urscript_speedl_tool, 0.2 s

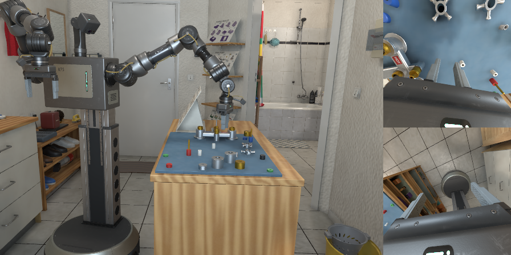R -611 148 1249, 0 100 0, -98 0 20, 110. L 177 315 1510, -1 100 0, -43 0 -90, 33. Base. Camera 1292, 1 21 98, 100 -3 0

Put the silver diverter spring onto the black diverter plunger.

speedl(in_tool([0.000, 0.000, 0.000, 0.00, 0.00, 0.00]), a=5) # right
rq_move(0) # right
speedl(in_tool([0.149, 0.192, 0.037, 0.00, 0.00, 0.00]), a=5) # left
rq_move(180) # left
set_base([0.000, 0.000, 0.00])
